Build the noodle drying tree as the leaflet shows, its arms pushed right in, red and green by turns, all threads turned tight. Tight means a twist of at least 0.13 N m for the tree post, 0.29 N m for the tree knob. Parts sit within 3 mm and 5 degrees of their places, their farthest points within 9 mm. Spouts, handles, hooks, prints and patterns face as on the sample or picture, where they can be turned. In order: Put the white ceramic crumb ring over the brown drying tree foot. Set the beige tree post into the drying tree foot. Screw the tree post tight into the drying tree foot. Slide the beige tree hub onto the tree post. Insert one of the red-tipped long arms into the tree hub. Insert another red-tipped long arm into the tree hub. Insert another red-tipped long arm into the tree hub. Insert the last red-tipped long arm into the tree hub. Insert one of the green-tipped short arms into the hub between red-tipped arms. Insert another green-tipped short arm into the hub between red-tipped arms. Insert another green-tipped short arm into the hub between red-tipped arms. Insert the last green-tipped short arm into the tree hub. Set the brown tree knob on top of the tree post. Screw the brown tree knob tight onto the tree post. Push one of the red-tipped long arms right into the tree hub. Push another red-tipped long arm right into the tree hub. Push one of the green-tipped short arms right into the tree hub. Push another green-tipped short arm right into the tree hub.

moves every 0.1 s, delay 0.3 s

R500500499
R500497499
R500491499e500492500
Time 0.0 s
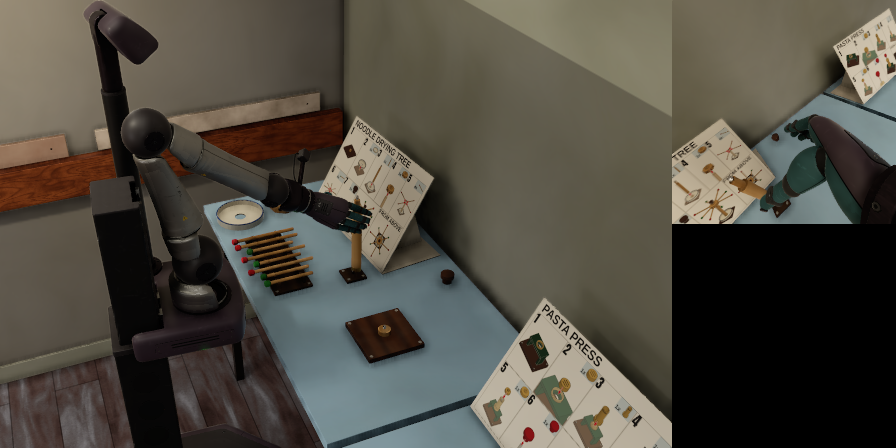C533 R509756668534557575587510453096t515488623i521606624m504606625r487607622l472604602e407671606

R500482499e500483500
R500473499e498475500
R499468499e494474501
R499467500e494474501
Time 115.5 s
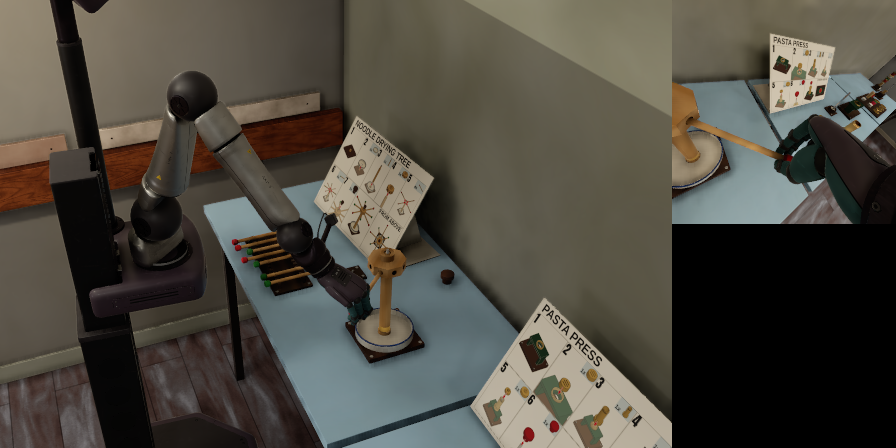C533 R512772590511597521587501451006t514538625i520557626m503562627r488550619l472566609e431654611

Rt498490500i500508501m500505500r500509502
Rt497493501m499503500r499510502
Ri500504501r498510502
Rt499501501i500501500r499509501
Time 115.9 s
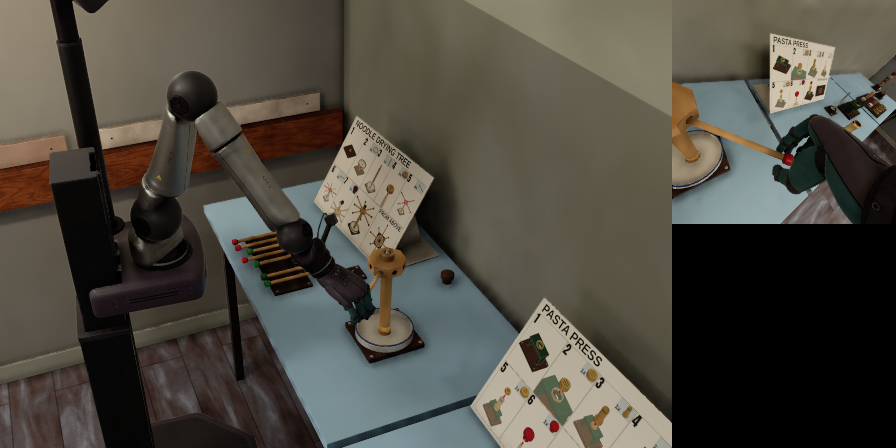C533 R512772590511597521587501451028t513524623i520564626m506570625r489559619l472566609e431654611

Rt500502500i500502499m499501500
Rt500503500i501503499
hold
Ri501501499
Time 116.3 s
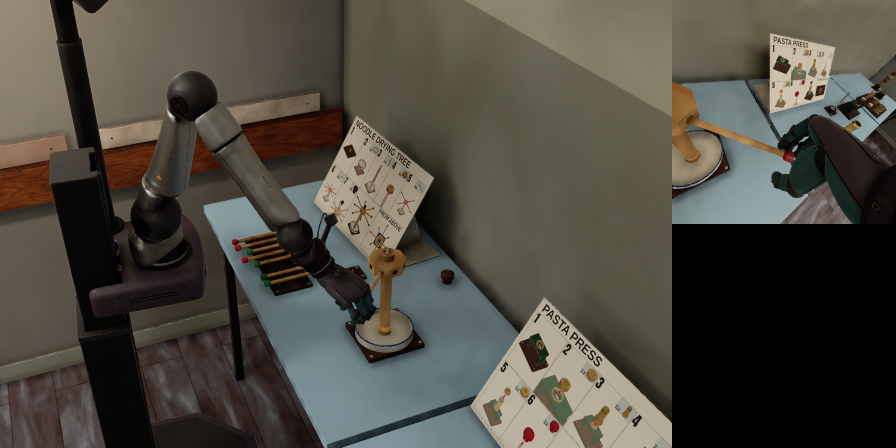C533 R512772590511597521587501451035t511520624i520569627m505571625r488571621l472566609e431654611

Rt500501500
hold
R499498499t504505500i500495500m500495500r500496500
R496489497
R492480498t503505500m500495500r500496500
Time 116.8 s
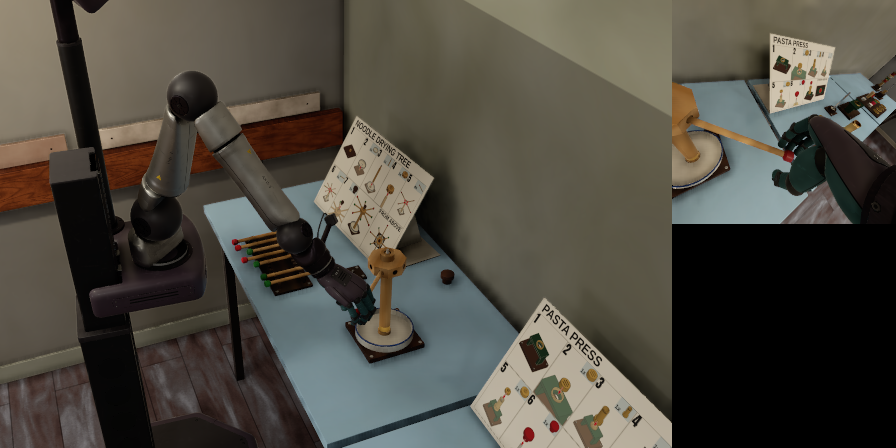C533 R512772590511597521587501451034t511523624i521571625m504572625r488573621l472566609e431654611

R482478513500503500500t501504500i500496500m500495500r499496500
R473484532499506500500i500498500m500499500r499495500
R467494548498508500500t501511497i499493498m500496498
R465502555498509501500t500503499i500497499m500498499e468490526
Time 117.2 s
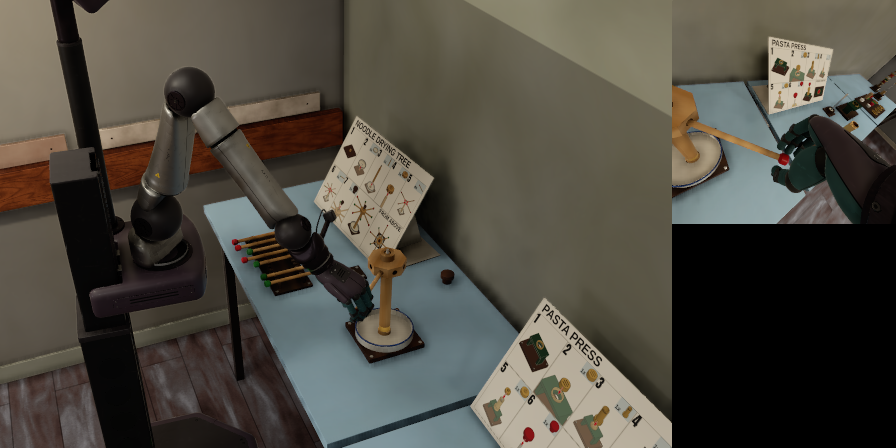C533 R510768590511597521587501450023t515528624i521566625m504567626r488568621l472566609e427651616

R465511557498509501500t501510497i500494498m500496499e476494519
R465517556499509501500t500498501i500501501m500501501e485496514
R466521555499509500500t500506499i500498500m500499500
R467524554499508500500t499493502i500504501m500501501
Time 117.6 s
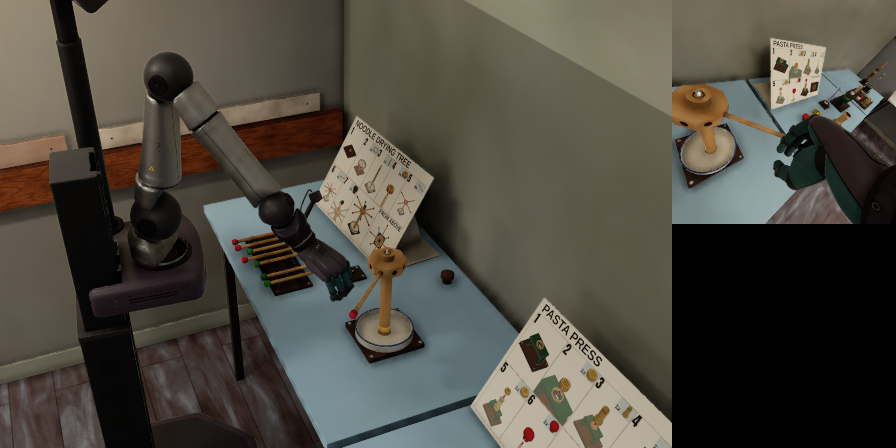C533 R499767607512598517581500442012t516535622i521561624m504563624r487564621l472566609e416648625

R468525554498508501500i500503501
R468527553498508501500i500503501
R468527553499508501500t500497501
R469527551499508501500
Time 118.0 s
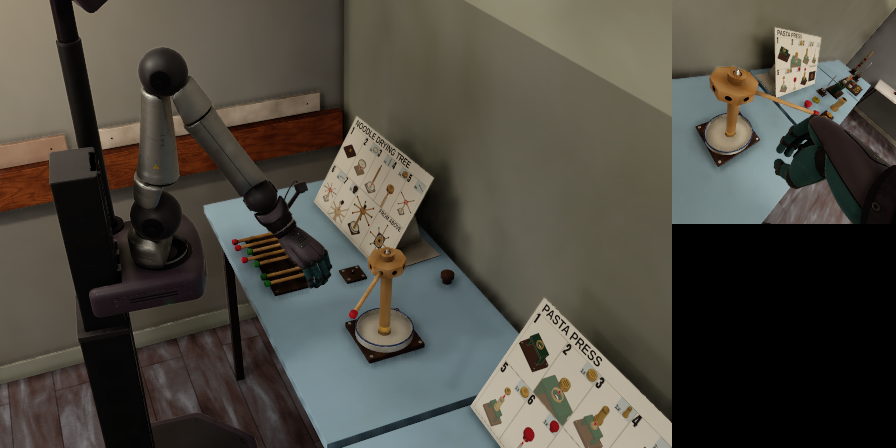C533 R489773624514598515576499435012t515535623i521561625m504563625r487564621l472566609e415648627

R474522542499507501500
R480516531499505500500
R485512523500504500500
R486511520500503500500e510508524
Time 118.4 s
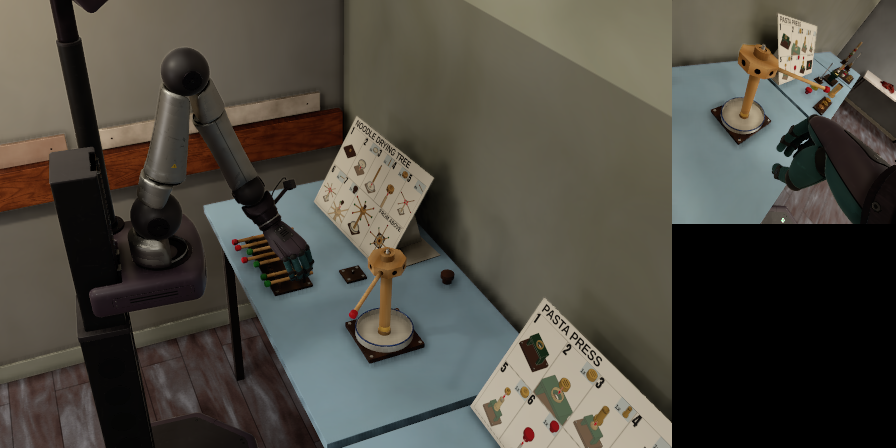C533 R479783642514598511569498428018t515530624i521563625m504564625r487564621l472566609e424650634

R487510520500503501500e498507536
R488510520499503501500e483506548
R488509520499503500500e476506550
R489508519499503500500e476508544
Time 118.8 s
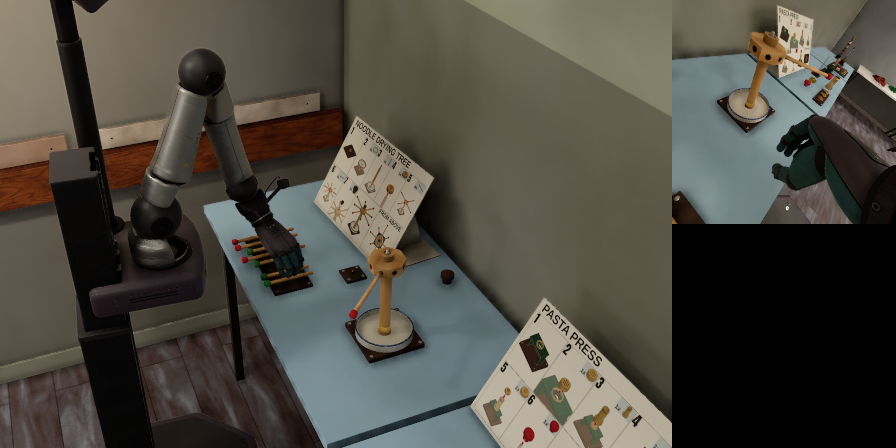C533 R473788651515598509565498424018t515530624i521563625m504564625r487564621l472566609e431654644

R488507519500503500500e481508536
R488508518500503500500e486508529
R486510523500503500500e489510529
R480515534499505500500e490516534
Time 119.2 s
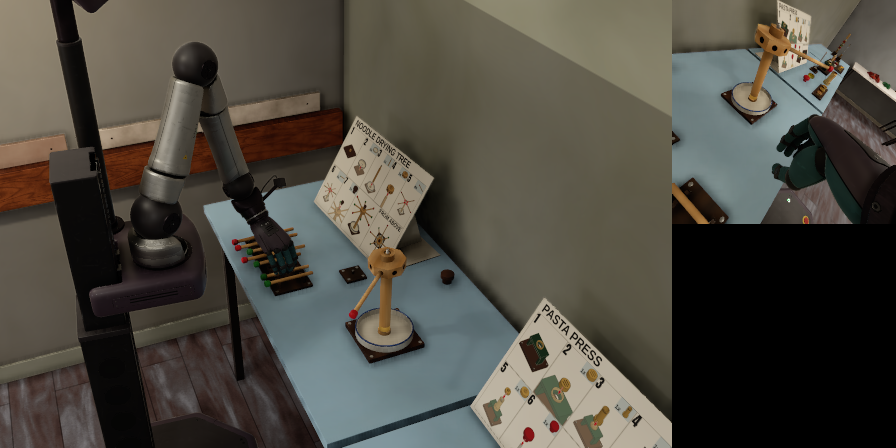C533 R469791658515599508562497422018t515530624i521563625m504564625r487564621l472566609e424657660

R473518545499507500500e489520540
R468521552498508501500e489524542
R467521554498508501500e488525541
R467522554499508501500e489527538
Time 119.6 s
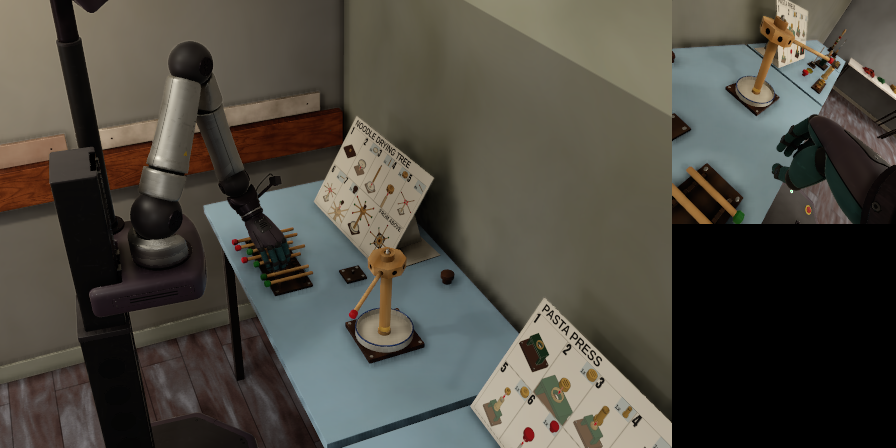C533 R463795669516599506557496418018t515530624i521563625m504564625r487564621l472566609e420661671

R467522554499508501500e488528536
R467522554499509501500e487531535
R467522554499509501500e486533534
R468523553499508500500e485535533
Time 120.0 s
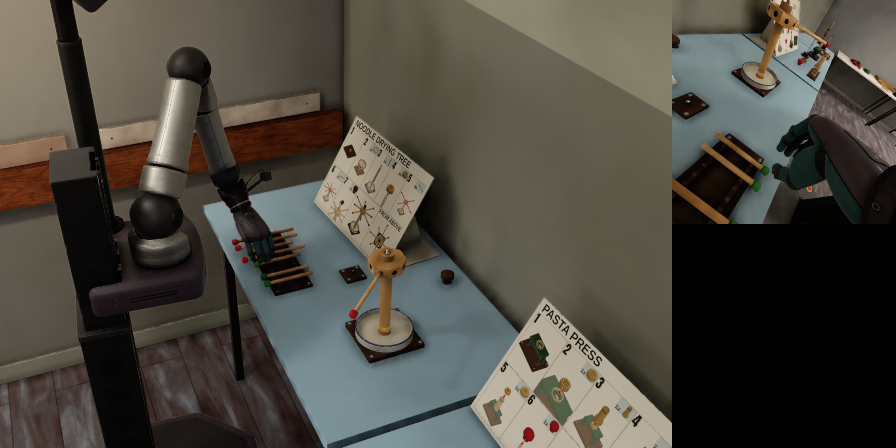C533 R452803688515599503549495413018t515530624i521563625m504564625r487564621l472566609e416670685

R472524546499507500500e486535531
R481526531e488532526
R489524516500503501500e491526519
R496516505e495516511
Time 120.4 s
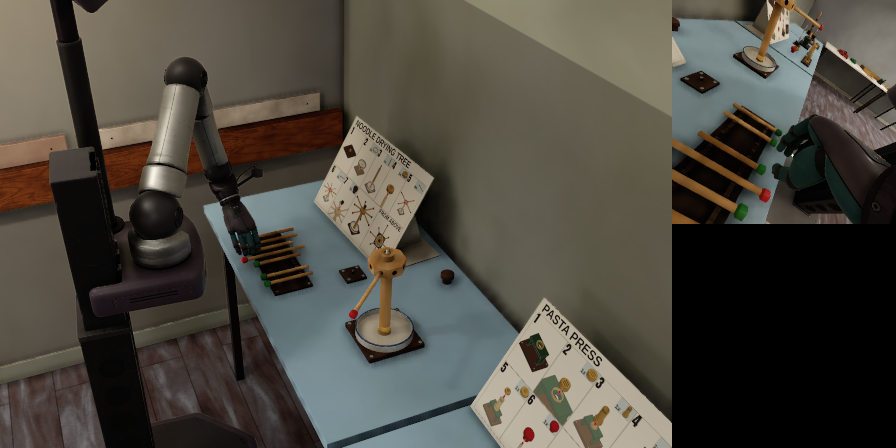C533 R441811706515599499540493409018t515530624i521563625m504564625r487564621l472566609e411682696

Re498507504
hold
hold
hold
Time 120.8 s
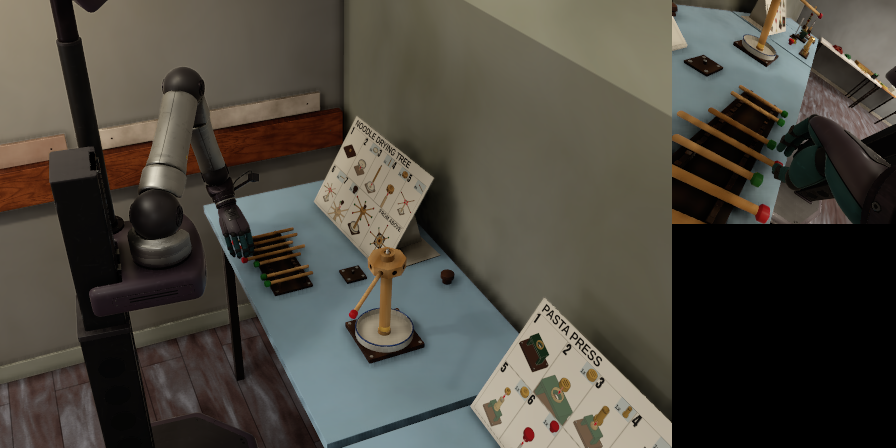C533 R439817710515599498538493408018t515530624i521563625m504564625r487564621l472566609e409688701

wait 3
R500499498
hold
hold
R500499499
hold
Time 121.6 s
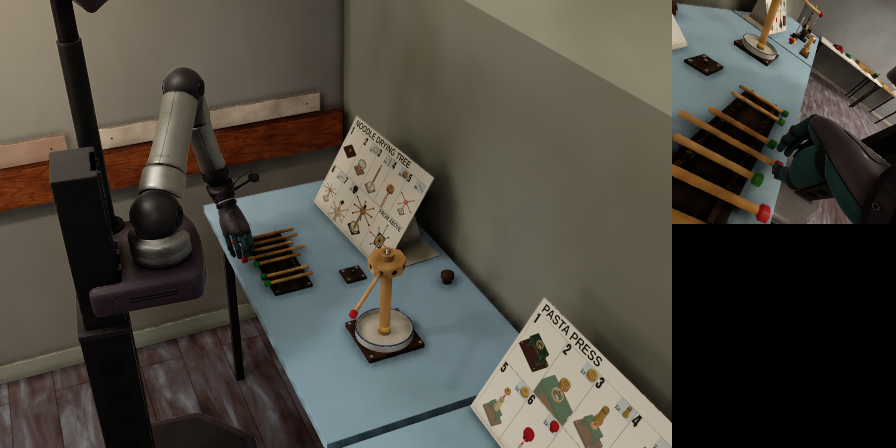C533 R439817710514599499538493408018t515530624i521563625m504564625r487564621l472566609e409688701

hold
Ri500496500
hold
hold
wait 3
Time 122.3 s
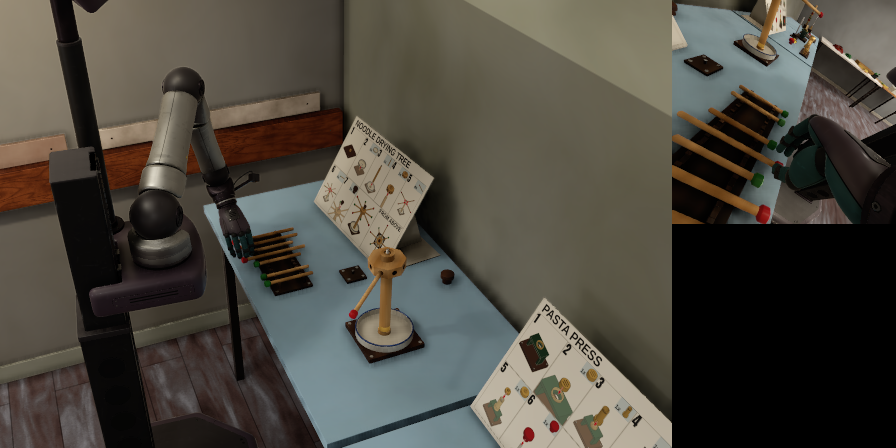C533 R439817710514599499538493408017t515530624i521560625m504564625r487564621l472566609e409688701

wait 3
R500508499e494508506
R500516499e488516511
R500521499e486520513
R500519499e488518511
R500512499e493512507
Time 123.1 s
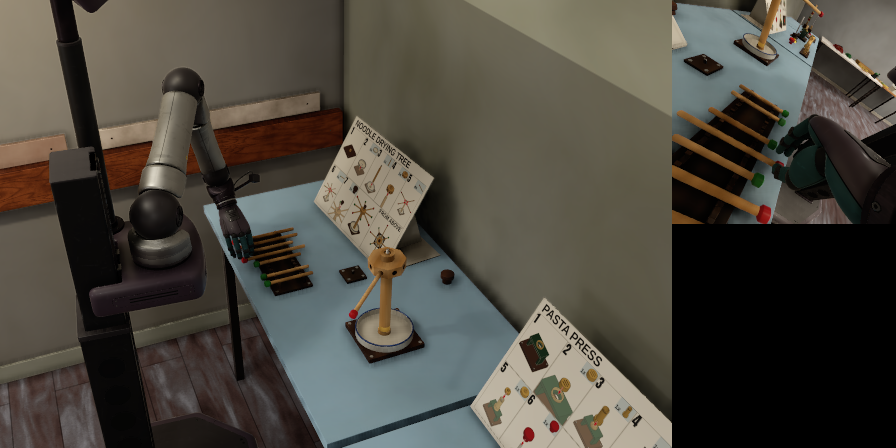C533 R439818710514599499538493408016t515530624i521559625m504564625r487564621l472566609e409688701

Re497507503
hold
hold
hold
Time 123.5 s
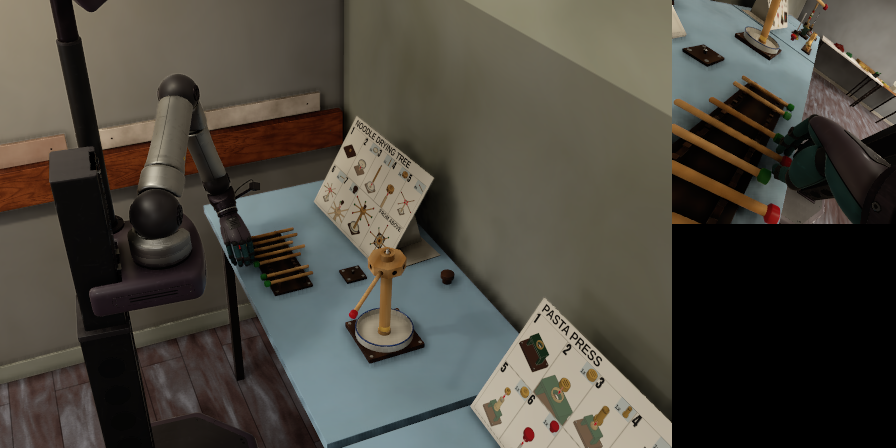C533 R439825710514599498538493408016t515530624i521559625m504564625r487564621l472566609e404694705

hold
Rt501509500i500494500m500496500r500492499
hold
Ri500496500r501492499
Rt500508499i500496499m500498500r501492498
Rt500512498i500494498m499496499
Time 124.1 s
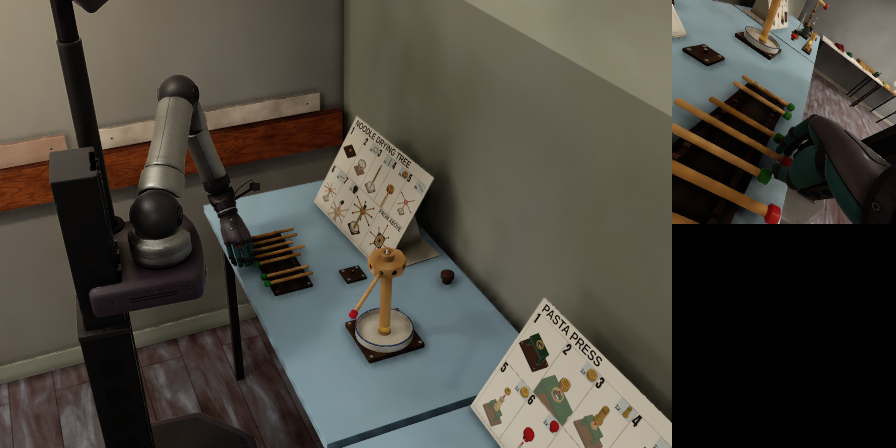C533 R439825710514599498538493408011t515533625i521557626m504562626r487560621l472566609e404695705

Rt501516496m499495498
Rt501519494m499493497
Rt500517495m500492496
Rt499514495m501491495
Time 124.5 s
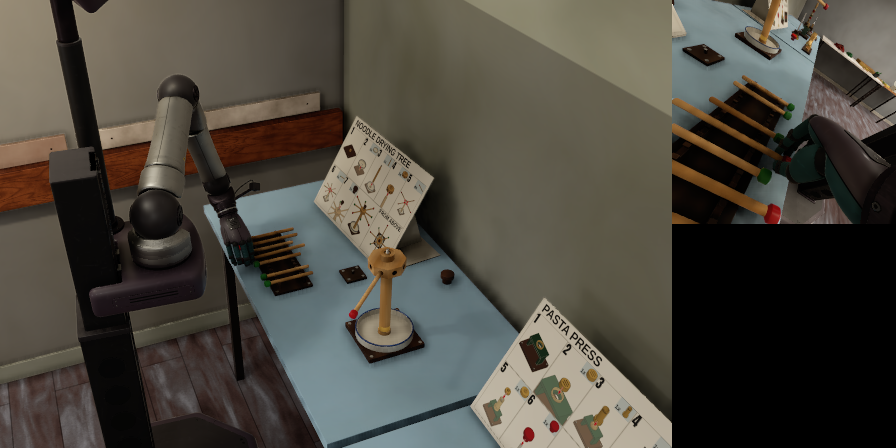C533 R439825710514599499538493408008t515536626i521557626m504561626r488552619l472566609e404695705

hold
hold
R501488498e493493497
R503476496500502499500e487484492
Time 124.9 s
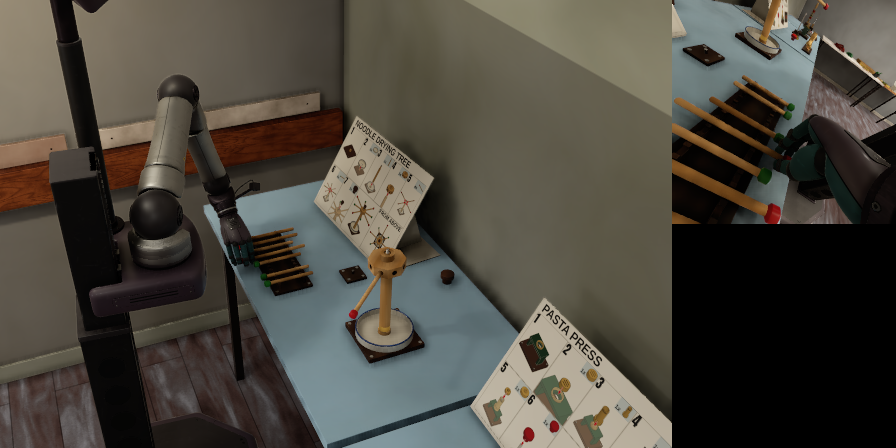C533 R439825710514599499538493408007t515537626i522557626m503561626r488551619l472566609e404695705

R511465485501507499500e484475487
R520461472501512499500e484473484
R528458461501516499500e488472482
R531458458502518499500e499472480
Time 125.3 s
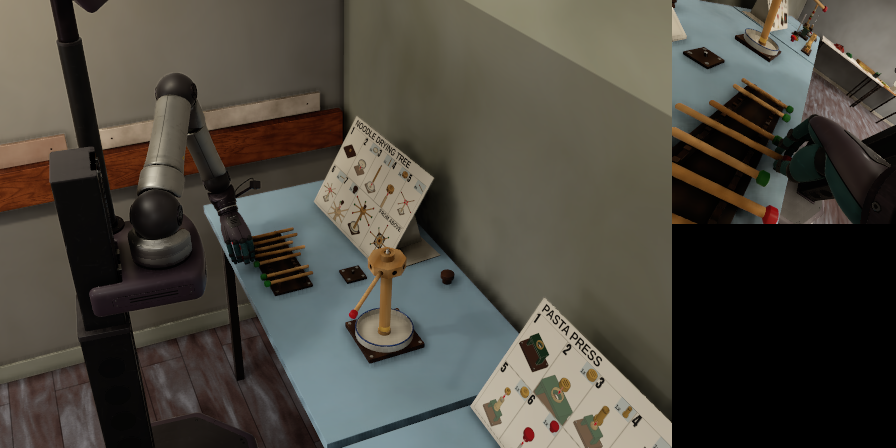C533 R440820710515599498537493407007t515536625i522557626m503560625r488551619l472566609e401690703

R532458457502520499500
R533459456502520499500
R533459455501520499500
R533459455501520499500
